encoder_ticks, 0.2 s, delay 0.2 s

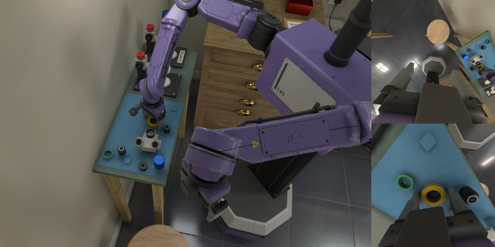R joints 104 64 45 104 -74 -67 -140, 454 -346 24, 0 0 -100, -29 96 0, 72. L joints 144 -1 24 63 18 -101 53, 576 113 405, 0 0 -100, 0 -100 0, 94. Torso joints 786. Camera 749 259 1012, -34 -44 -83, -85 53 6
3229,2774,2561,3235,1209,1283,457,72,3690,2039,2319,2762,2254,898,2650,94,786

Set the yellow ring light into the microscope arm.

3227,2778,2562,3234,1209,1289,449,32,3690,2039,2319,2762,2255,898,2650,94,786
